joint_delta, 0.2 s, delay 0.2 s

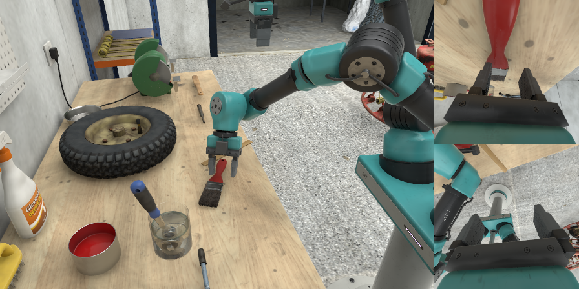R joints -19 13 89 -19 85 21, 536 -262 364, 0 0 -100, 0 -100 0, 94. L joints -32 57 85 -44 66 -48, 674 -41 42, 12 39 -91, -95 30 0, 53. Camera 733 700 592, -5 -85 -52, -100 8 -3

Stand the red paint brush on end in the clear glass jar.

L497501493504505498500
